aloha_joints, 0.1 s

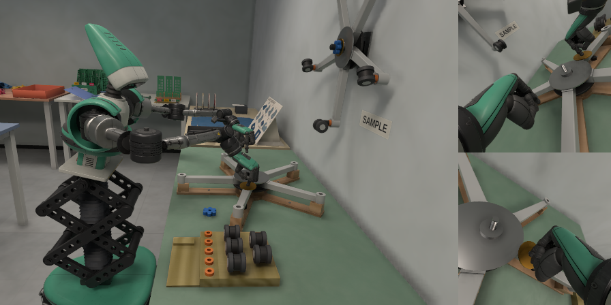R joints 102 49 -92 96 55 -72 69, 638 -222 91, 0 0 -100, 96 -28 0, 0, tips 21 44 80, 18 47 124, 6 44 74, -10 40 66, -22 39 60. L joints 87 40 -70 88 79 -40 1, 664 42 144, 23 -29 -93, -68 64 -37, 0, tips 21 -44 80, 18 -48 125, 6 -44 74, -10 -40 66, -22 -39 60. Torso joints 170. Base. Camera 451 -1355 590, 9 95 -31, 100 -7 6
[1.511, 0.692, -1.222, 1.531, 1.382, -0.702, 0.023, 0.00, 0.021, -0.044, 0.080, 0.018, -0.048, 0.125, 0.006, -0.044, 0.074, -0.010, -0.040, 0.066, -0.022, -0.039, 0.060, 1.787, 0.862, -1.605, 1.672, 0.963, -1.256, 1.203, 0.00, 0.021, 0.044, 0.080, 0.018, 0.047, 0.124, 0.006, 0.044, 0.074, -0.010, 0.040, 0.066, -0.022, 0.039, 0.060, 0.170, 0.000, 0.000, 0.000]

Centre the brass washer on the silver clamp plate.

[1.511, 0.692, -1.222, 1.531, 1.382, -0.702, 0.023, 0.00, 0.021, -0.045, 0.080, 0.018, -0.048, 0.125, 0.007, -0.044, 0.074, -0.010, -0.040, 0.067, -0.022, -0.038, 0.060, 1.784, 0.878, -1.604, 1.682, 0.957, -1.263, 1.216, 0.00, 0.021, 0.044, 0.080, 0.017, 0.048, 0.125, 0.006, 0.044, 0.074, -0.010, 0.040, 0.066, -0.022, 0.039, 0.060, 0.170, 0.000, 0.000, 0.000]
